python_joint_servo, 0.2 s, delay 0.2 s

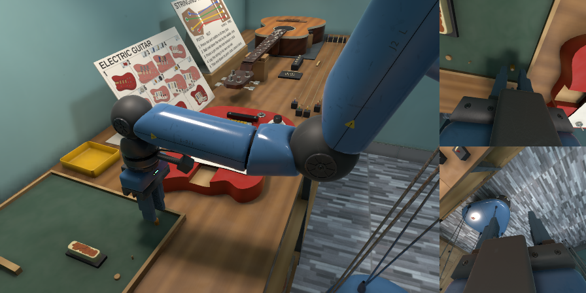R joints 32 -4 116 0 -112 -29, 355 -386 114, 1 0 -100, -5 -100 0, 60. L joints 26 12 86 0 -98 -4, 467 403 53, 0 0 -100, 37 -93 0, 24. Torso joints 771. Base. Camera 8 630 529, 61 -57 -55, -70 -71 -4
right.servo_j([0.556, -0.061, 2.023, 0.004, -1.957, -0.503])
right.gripper.move(0.060)
left.servo_j([0.453, 0.208, 1.505, 0.001, -1.715, -0.073])
left.gripper.move(0.024)
torso.move(0.771)
base.move(0.000, 0.000, 0.000)

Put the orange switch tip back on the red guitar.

left.servo_j([0.452, 0.207, 1.430, 0.000, -1.638, -0.072])
